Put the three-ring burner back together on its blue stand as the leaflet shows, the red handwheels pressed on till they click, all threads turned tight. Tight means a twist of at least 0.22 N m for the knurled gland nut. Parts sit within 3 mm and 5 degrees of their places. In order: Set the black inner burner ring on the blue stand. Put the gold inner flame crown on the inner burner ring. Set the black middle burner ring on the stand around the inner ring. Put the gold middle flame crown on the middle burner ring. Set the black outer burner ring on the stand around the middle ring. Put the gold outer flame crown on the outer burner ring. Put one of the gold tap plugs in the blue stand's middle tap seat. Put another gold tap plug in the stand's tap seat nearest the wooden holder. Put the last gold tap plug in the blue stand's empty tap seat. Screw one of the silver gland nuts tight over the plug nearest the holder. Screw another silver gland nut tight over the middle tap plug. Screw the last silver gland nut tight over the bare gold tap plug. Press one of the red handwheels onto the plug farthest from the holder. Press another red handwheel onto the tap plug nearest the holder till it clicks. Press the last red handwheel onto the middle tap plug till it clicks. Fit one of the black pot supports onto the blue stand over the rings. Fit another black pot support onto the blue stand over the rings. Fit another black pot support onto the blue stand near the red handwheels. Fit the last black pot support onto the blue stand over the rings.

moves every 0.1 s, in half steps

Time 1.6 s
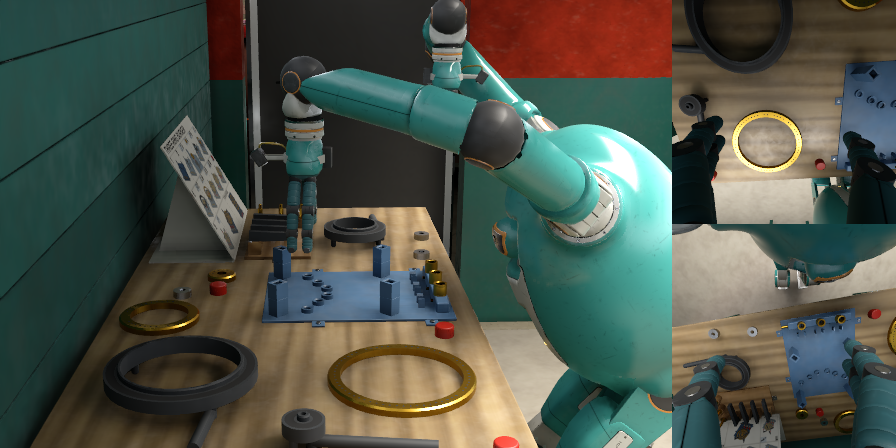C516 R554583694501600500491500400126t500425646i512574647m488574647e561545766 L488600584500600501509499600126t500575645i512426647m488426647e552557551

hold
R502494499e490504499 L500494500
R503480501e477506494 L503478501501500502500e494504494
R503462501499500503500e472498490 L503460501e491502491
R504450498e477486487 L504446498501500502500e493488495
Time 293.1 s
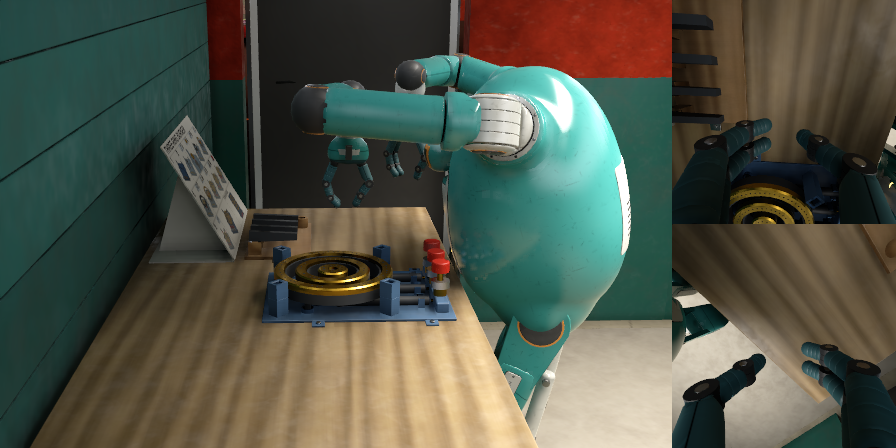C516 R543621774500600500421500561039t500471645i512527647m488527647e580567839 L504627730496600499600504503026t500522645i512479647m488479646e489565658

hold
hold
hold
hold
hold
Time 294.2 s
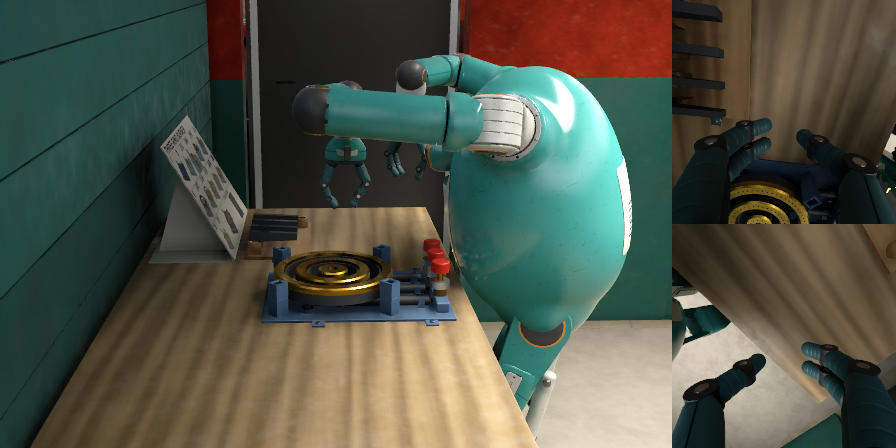C516 R543621774499600500421500561039t500471645i512527647m488527647e580567839 L502627729496600499600504509026t500522645i512479647m488479646e490565657

L429506495503438501500
L417508493503426501500
L411510491503420501500
L408510490504418503500
L409508492504418503500
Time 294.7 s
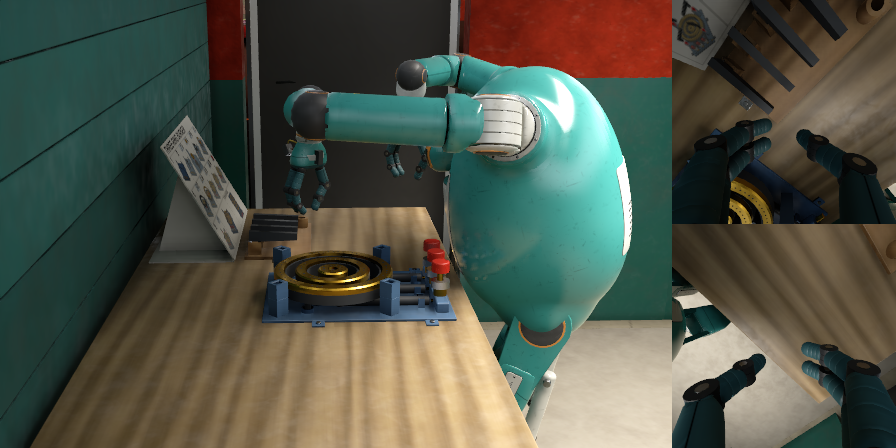C516 R543621774499600500421500561039t500471645i512527647m488527647e580567839 L479629728496600500570503572026t500522645i512479647m488479646e489567654

L411508491504420503500
L414510492503422501500
L418512492503428501500
L435514494504442503500
L454514495504458503500
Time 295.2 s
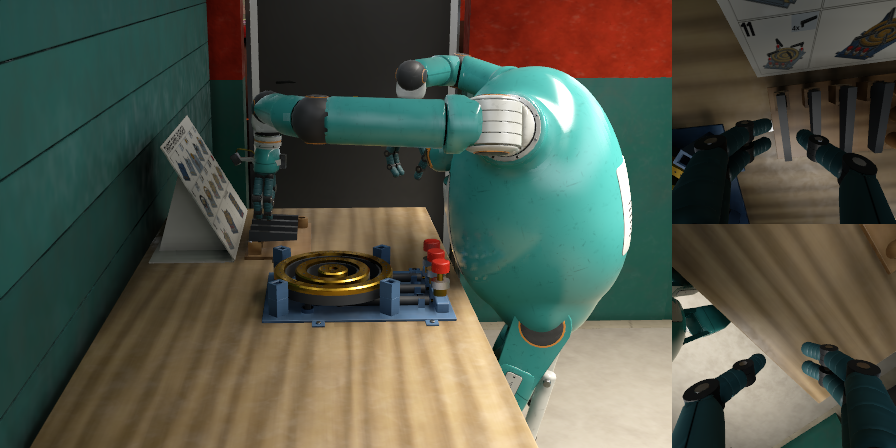C516 R543621774500600500421500561039t500471645i512527647m488527647e580567839 L457632726496600500509501600026t500522645i512479647m488479646e489570658

L475510500501476502500
L491506500
hold
L499502498
L499500498500500500500
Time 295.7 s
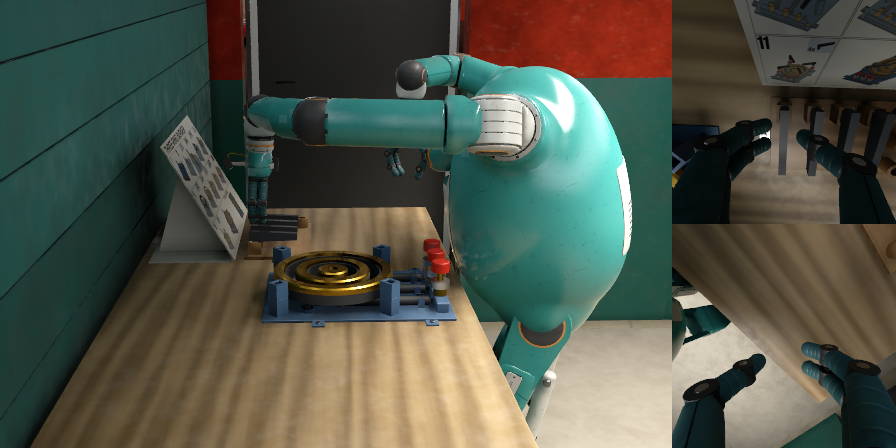C516 R543621774499600500421500561039t500471645i512527647m488527647e580567839 L454633726495600500498500600026t500522645i512479647m488479646e490571659

L500500500
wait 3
L500504500
L503508501500498500500
L504520500
L505530502501498502500t500496500i500504500m500504500
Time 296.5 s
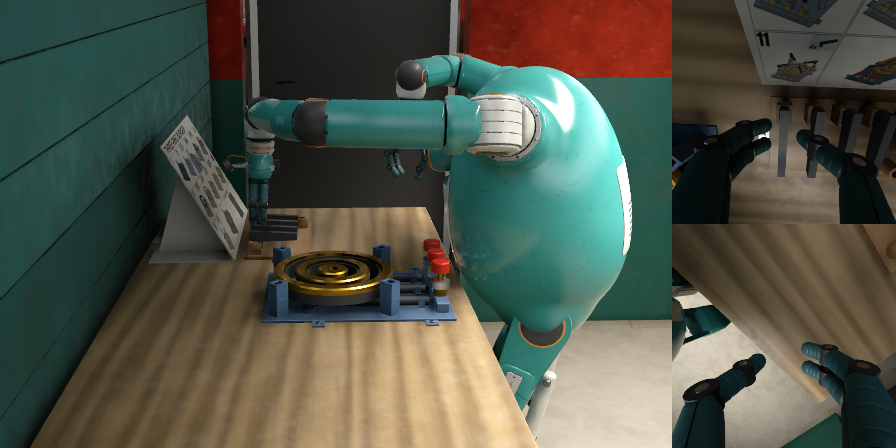C516 R543621774499600500421500561039t500471645i512527647m488527647e580567839 L455635726495600500497500600026t500522645i512479647m488479646e490572659

L503536501t500495500i500505500
L502534499t500495500i500505500m500505500
L500524500t500495500i500505500m500505500
L500512500t500495500i500505500m500505500
L500506500t500495500i500505500m500505500
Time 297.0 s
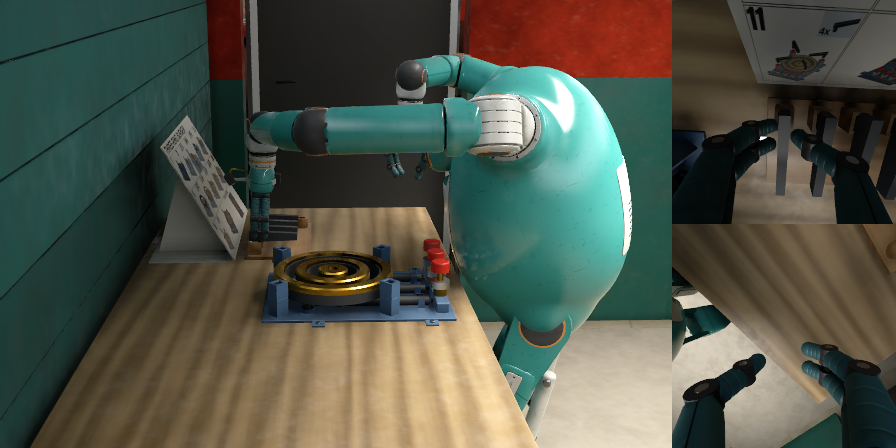C516 R543621774500600500421500561039t500471645i512527647m488527647e580567839 L455642726494600500497500600013t500515645i512486647m488485646e490575659

L500502500500498500500t500495500i500505500m500505500
Lt500501500i500501500m500505500
Lt500494497i500505498m500504498
Lt500482491i500514494m500513494
Lt500472484i500521490m500520490
Lt500470482i500523488m500522488
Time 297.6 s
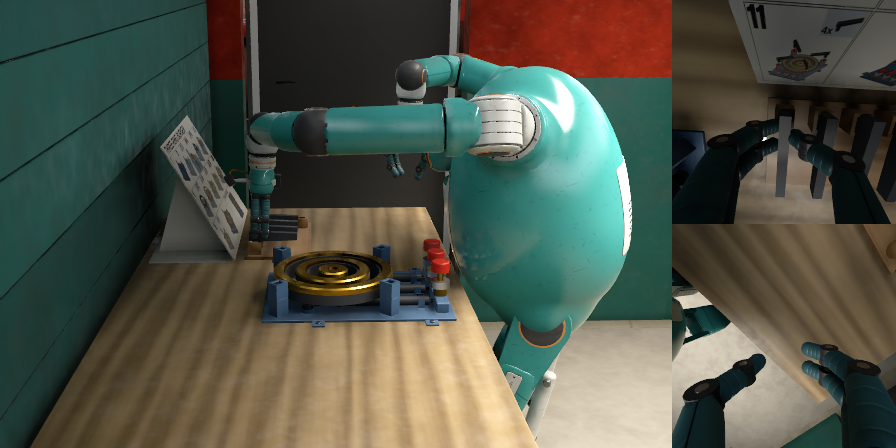C516 R543621774500600500421500561039t500471645i512527647m488527647e580567839 L455643726494600500496500600006t500512645i512489646m488488646e490576659

Lm500523488
Lt500472483
hold
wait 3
L500494500
L500486500
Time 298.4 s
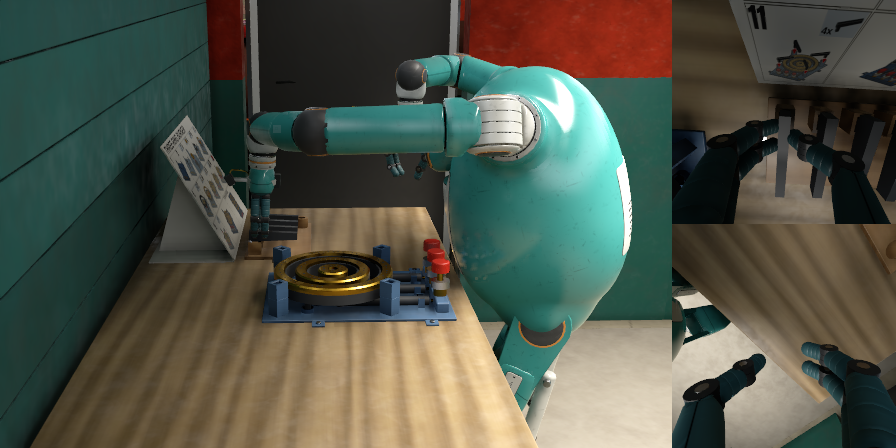C516 R543621774499600500421500561039t500471645i512527647m488527647e580567839 L455643726494600500496500600006t500511644i512489646m488489646e490576659

L503470501
L503456501502502499500
L505442493502506499500
L510438481499510498500
L518446458499522498500
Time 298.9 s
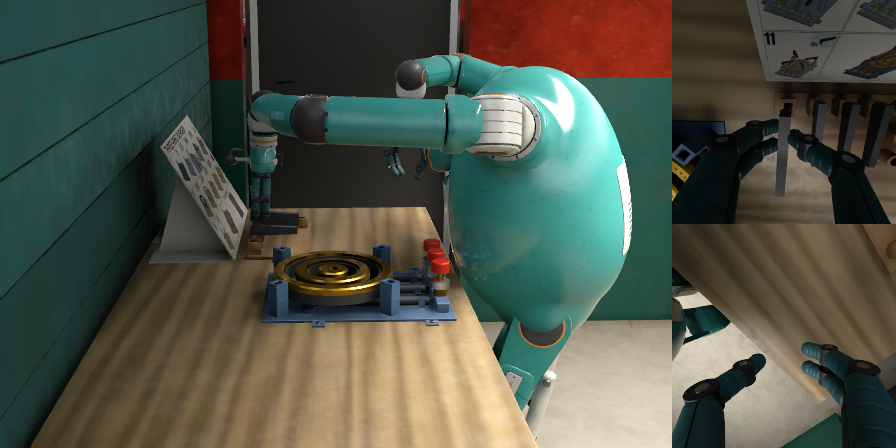C516 R543621774499600500421500561039t500471645i512527647m488527647e580567839 L457629723495600500502500600005t500511644i512489646m488489646e489569656

L525460437498536496500
L531474418498546496500
L534480407498552496500
L536482403498554496500
L537482405498554496500
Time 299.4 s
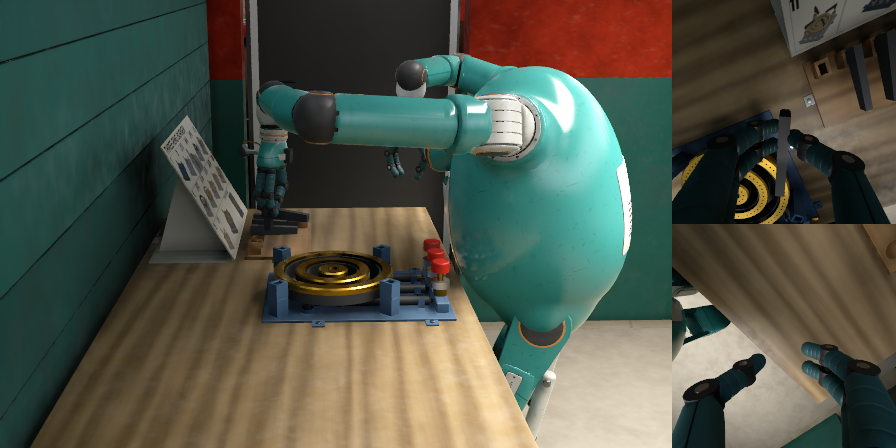C516 R543621774500600500421500561039t500471645i512527647m488527647e580567839 L466623700497600501545501589005t500511644i512489646m488489646e491564632

L535490413500548496500
L528496426500542496500e527488428
L518508449498528496500e519492456
L510514472499516498500
L505512488499508498500
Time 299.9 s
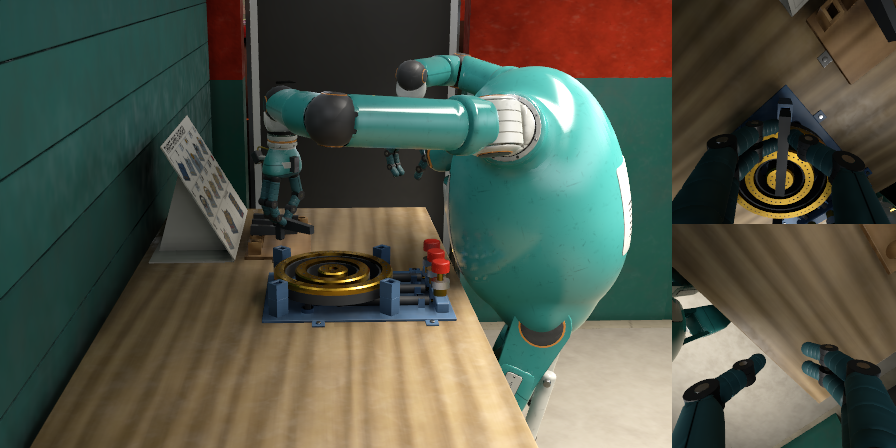C516 R543621774499600500421500561039t500471645i512527647m488527647e580567839 L471624685499600501568500573005t500511644i512489646m488489646e497562615

L503506496
L500502500
hold
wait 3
L500500500
L501500502498500501500
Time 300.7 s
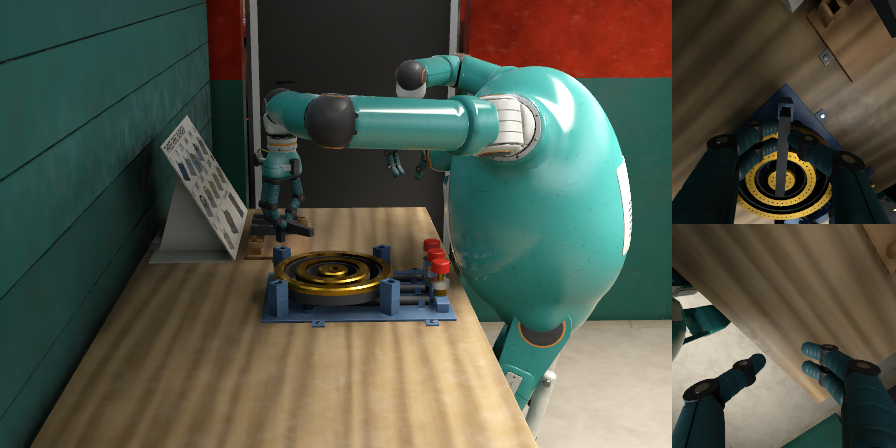C516 R543621774499600500421500561039t500471645i512527647m488527647e580567839 L471625685500600501569500573005t500511644i512489646m488489646e497563615

L503504501
L503506501496498500500
L503508501494498501500
L504508503495500503500
L503510501495500503500
